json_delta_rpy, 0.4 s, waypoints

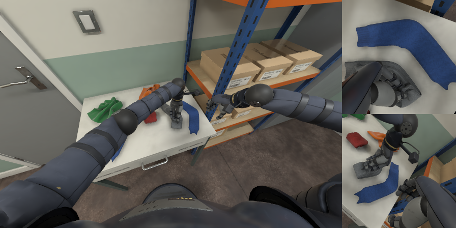R 459 -250 962, 0 0 -100, 91 42 0, 44, tips 15 17 124, 21 76 125, 4 76 125, -13 77 122, -27 79 109. L 524 -84 836, -66 15 -74, -72 17 68, 0, tips 15 -38 125, 21 -53 126, 5 -51 125, -13 -47 122, -27 -49 109. Base. Head -5 52. Camera 125 -7 1407, 61 -5 -79, -9 -100 0

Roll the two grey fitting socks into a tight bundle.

{"right": {"position": {"x": -0.1, "y": -0.2, "z": 0.2}, "thumb": {"thumb_x": -0.1, "thumb_y": 0.1, "thumb_z": 0.0}, "index": {"index_x": 0.0, "index_y": -0.1, "index_z": 0.0}, "middle": {"middle_x": 0.2, "middle_y": 0.5, "middle_z": -0.8}, "ring": {"ring_x": 0.0, "ring_y": 0.5, "ring_z": 0.0}, "little": {"little_x": 0.2, "little_y": -0.3, "little_z": 0.4}}, "left": {"position": {"x": 4.0, "y": 0.2, "z": -12.8}, "rotation": {"roll": 0.4, "pitch": 2.8, "yaw": 0.1}, "thumb": {"thumb_x": 5.4, "thumb_y": -40.0, "thumb_z": -21.4}, "index": {"index_x": -1.7, "index_y": 21.5, "index_z": -11.2}, "middle": {"middle_x": -0.3, "middle_y": 10.3, "middle_z": -5.2}, "ring": {"ring_x": 0.0, "ring_y": -0.2, "ring_z": 0.0}, "little": {"little_x": -0.4, "little_y": -0.8, "little_z": 0.0}}, "head": {"pan": 0.1, "tilt": 0.0}}
